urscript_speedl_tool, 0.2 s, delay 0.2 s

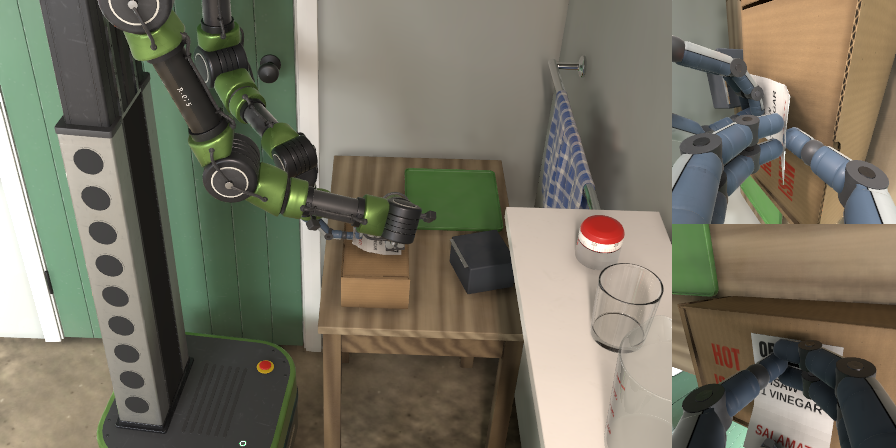R 128 1259 1564, 2 90 43, 4 42 -90, 0, tips 0 -6 144, 12 1 144, -12 2 143. L 42 1242 1565, 77 64 -4, -64 77 8, 0, tips 0 8 144, 12 -9 146, -12 -8 146. Base. Camera 1357, 0 61 79, 100 0 0

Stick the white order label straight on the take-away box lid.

speedl(in_tool([0.002, 0.001, 0.001, 0.00, 0.00, 0.00]), a=5) # right
rq_move(255) # right
set_thumb([0.000, 0.000, 0.000]) # right
set_index([0.000, 0.000, 0.000]) # right
set_middle([0.000, 0.000, 0.000]) # right
speedl(in_tool([0.002, 0.004, -0.010, 0.00, 0.00, 0.00]), a=5) # left
rq_move(225) # left
set_thumb([0.000, 0.018, 0.007]) # left
set_index([0.000, -0.003, 0.005]) # left
set_middle([0.000, -0.005, 0.000]) # left
set_base([0.000, 0.000, 0.00])
